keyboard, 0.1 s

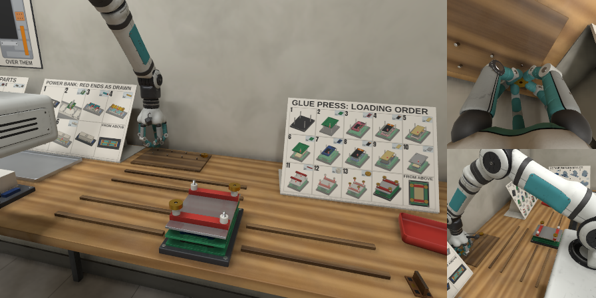R -262 319 954, 0 100 0, -70 0 72, 23, tips 0 -10 139, 11 3 139, 0 23 143, -24 9 143, -8 -10 140. Base. Camera 361, 1 32 95, 100 -4 0

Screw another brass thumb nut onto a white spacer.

> d1 s4 x16 ring 1 0 -1 little -1 2 0
